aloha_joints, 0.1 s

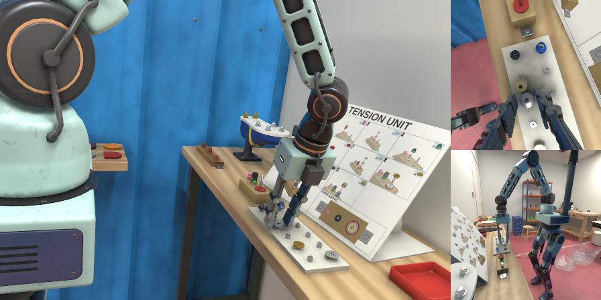R joints -25 41 -17 111 54 37 56, 482 176 38, 1 32 -95, 100 0 1, 33. Torso joints 424. Base. Camera 84 -463 372, 36 90 -27, 93 -33 12
[-0.437, 0.723, -0.304, 1.936, 0.949, 0.651, 0.974, 0.24, 0.424, 0.000, 0.000, 0.000]

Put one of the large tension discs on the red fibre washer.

[-0.438, 0.721, -0.305, 1.936, 0.947, 0.653, 0.977, 0.00, 0.424, 0.000, 0.000, 0.000]
